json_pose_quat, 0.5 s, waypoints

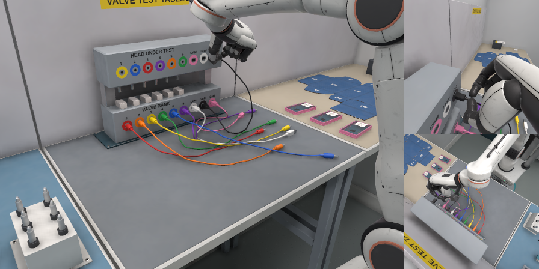R 765 -102 1063, 55 -8 -83, 13 -98 17, 0, tips 23 54 154, 27 78 155, 9 64 89, -14 61 79, -31 59 72. Base. Camera -83 460 1312, 77 -45 -45, -50 -87 1
{"arm": {"position": [0.765, -0.102, 1.063], "rotation": [0.065, 0.954, 0.086, 0.281], "gripper": 0.000, "thumb": [0.023, 0.054, 0.154], "index": [0.027, 0.078, 0.155], "middle": [0.009, 0.064, 0.089], "ring": [-0.014, 0.061, 0.079], "little": [-0.031, 0.059, 0.072]}, "base": [0.000, 0.000, 0.000]}

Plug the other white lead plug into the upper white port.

{"arm": {"position": [0.715, -0.112, 1.107], "rotation": [0.065, 0.954, 0.086, 0.279], "gripper": 0.010, "thumb": [0.024, 0.045, 0.154], "index": [0.025, 0.088, 0.156], "middle": [0.009, 0.064, 0.102], "ring": [-0.014, 0.059, 0.091], "little": [-0.031, 0.057, 0.081]}, "base": [-0.001, 0.000, -0.001]}
